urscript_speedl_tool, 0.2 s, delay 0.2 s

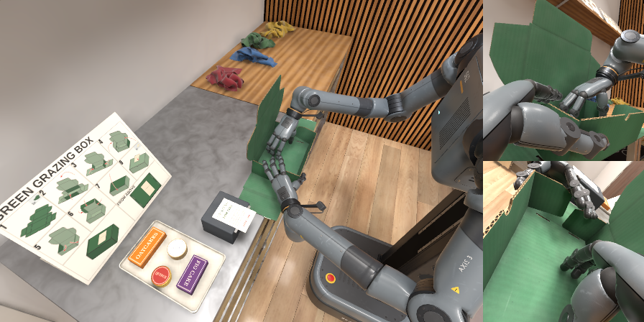R 169 739 729, -4 100 1, -67 -2 -74, 90, tips 17 -9 123, 28 98 125, 6 98 124, -17 99 121. L 172 714 569, 33 46 82, 63 54 -55, 90, tips 55 -17 122, 30 -117 118, 6 -130 118, -21 -141 100. Base. Camera 1555, 0 75 67, 100 1 0

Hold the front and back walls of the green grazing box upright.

speedl(in_tool([0.000, 0.000, 0.000, 0.00, 0.00, 0.00]), a=5) # right
rq_move(24) # right
set_thumb([0.000, 0.000, 0.000]) # right
set_index([0.000, 0.000, 0.000]) # right
set_middle([0.000, 0.000, 0.000]) # right
set_ring([0.000, 0.000, 0.000]) # right
speedl(in_tool([-0.005, -0.002, -0.001, -0.05, 0.03, 0.05]), a=5) # left
rq_move(0) # left
set_thumb([0.013, 0.009, -0.004]) # left
set_index([0.000, 0.000, 0.000]) # left
set_middle([0.000, 0.000, 0.000]) # left
set_ring([0.000, 0.000, 0.000]) # left
set_base([0.000, 0.000, 0.00])
